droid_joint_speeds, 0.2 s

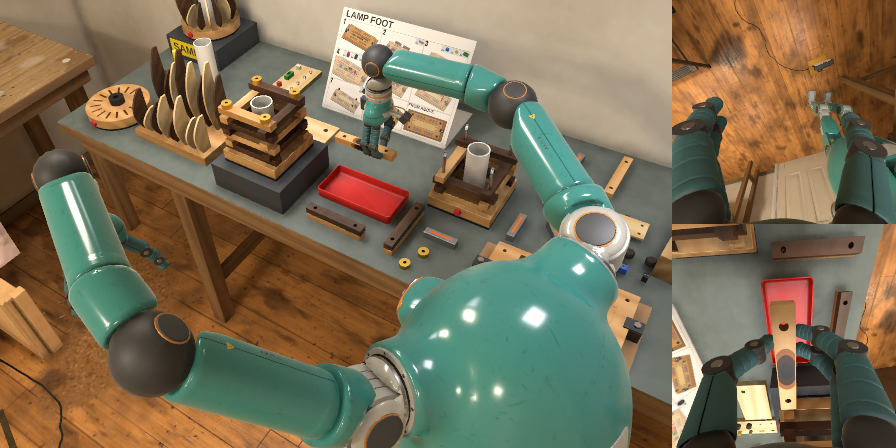R joints 106 46 -84 55 104 -92 -82, 608 -203 181, -1 -1 -100, -40 92 0, 18, tips 0 -17 145, 12 18 146, -12 18 146. L joints -6 137 19 77 135 -95 93, 401 458 358, 0 -1 -100, 0 -100 1, 126, tips 0 75 145, 12 -74 147, -12 -74 147. Torso joints 472. Base. Camera -316 449 1112, 60 -34 -73, -53 -84 -5

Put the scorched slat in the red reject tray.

[-0.25, -0.13, -0.09, -0.02, -0.08, 0.32, 0.02, 0.97, 0.000, 0.000, 0.000, 0.000, 0.000, 0.000, 0.000, 0.000, 0.000, 0.00, 0.00, 0.00, -0.02, 0.00, -0.01, -0.01, 0.00, 0.000, 0.000, 0.000, 0.000, 0.000, 0.000, 0.000, 0.000, 0.000, -0.003, 0.000, 0.000, 0.00]
